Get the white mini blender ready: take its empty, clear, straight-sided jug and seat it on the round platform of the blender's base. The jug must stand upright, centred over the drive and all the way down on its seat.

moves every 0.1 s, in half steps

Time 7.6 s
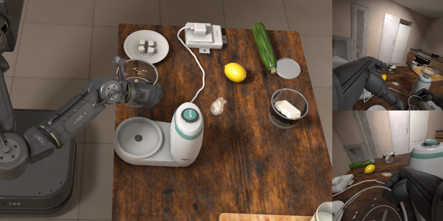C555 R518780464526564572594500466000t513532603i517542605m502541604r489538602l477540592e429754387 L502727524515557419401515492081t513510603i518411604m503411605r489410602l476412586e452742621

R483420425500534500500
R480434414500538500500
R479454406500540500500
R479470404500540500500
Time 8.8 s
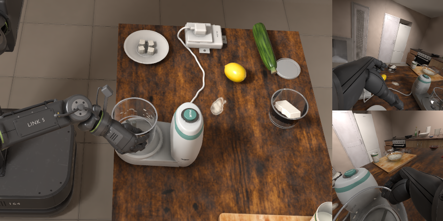C555 R511770412565564541554500416000t513532603i518541604m502541604r489538602l477540592e403730382 L502727524515557419401515492081t513510603i518411604m503411605r489410602l476412586e452742621

R496518474
Rt502525488m502491495
hold
hold
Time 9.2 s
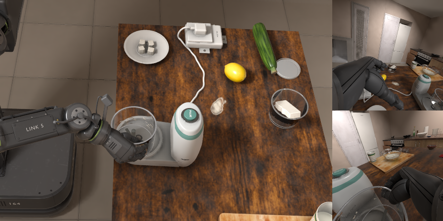C555 R510773409565565540553500415000t513531603i518541604m504541604r489538602l477540592e402729382 L502727524515557419401515492081t513510603i518411604m503411605r489410602l476412586e452742621

hold
hold
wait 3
R503500512502500500500
R508502523504500502500
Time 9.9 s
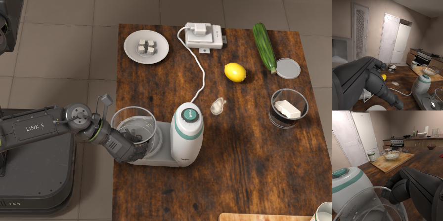C555 R510773409565565540553500415000t513531603i518541604m504541604r489539603l477540592e402729382 L502727524515557419401515492081t513510603i518411604m503411605r489410602l476412586e452742621

R515506531504500504500
R517510533504500504500
R515512527504500504500
R510512521504500504500
